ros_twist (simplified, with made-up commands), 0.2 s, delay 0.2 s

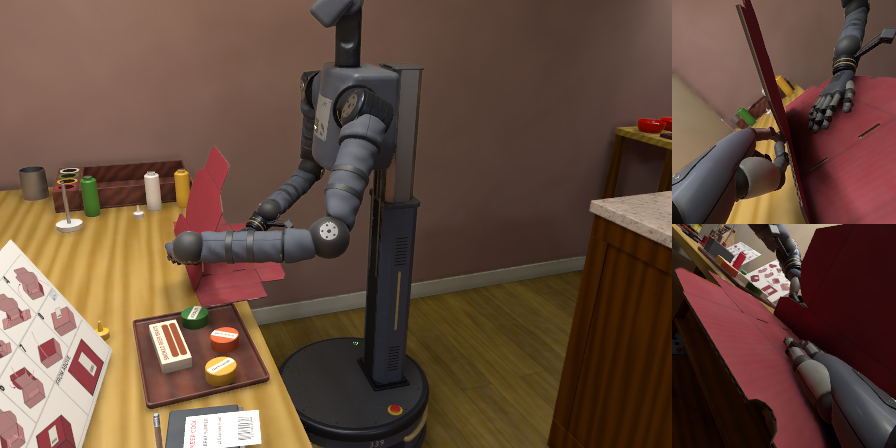R 382 5 726, 34 30 -89, 70 56 45, 29, tips 55 104 74, 26 143 96, 5 153 102, -17 145 98, -40 123 85. L 515 161 820, 3 -39 -92, -7 92 -39, 0, tips 32 -77 95, 31 -107 122, 5 -40 64, -10 -38 59, -22 -38 54. Base. Camera 553 1522 1480, -28 -89 -37, -96 29 2

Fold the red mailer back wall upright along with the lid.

right_twist: {linear: {x: -0.002, y: 0.000, z: 0.003}, angular: {x: 0.00, y: 0.00, z: 0.00}}
right_gripper: {position: 0.027}
right_thumb: {thumb_x: 0.005, thumb_y: 0.000, thumb_z: 0.000}
right_index: {index_x: 0.005, index_y: 0.004, index_z: -0.003}
right_middle: {middle_x: 0.001, middle_y: 0.005, middle_z: -0.007}
right_ring: {ring_x: 0.000, ring_y: 0.000, ring_z: 0.000}
right_little: {little_x: -0.005, little_y: 0.001, little_z: -0.001}
left_twist: {linear: {x: 0.115, y: 0.056, z: -0.041}, angular: {x: -0.52, y: -0.07, z: 0.35}}
left_gripper: {position: 0.000}
left_thumb: {thumb_x: -0.001, thumb_y: -0.005, thumb_z: -0.006}
left_index: {index_x: -0.009, index_y: -0.014, index_z: -0.007}
left_middle: {middle_x: 0.000, middle_y: 0.000, middle_z: 0.000}
left_ring: {ring_x: 0.000, ring_y: 0.000, ring_z: 0.000}
left_little: {little_x: 0.000, little_y: 0.000, little_z: 0.000}
cmd_vel: {linear: {x: 0.000, y: 0.000}, angular: {z: 0.00}}
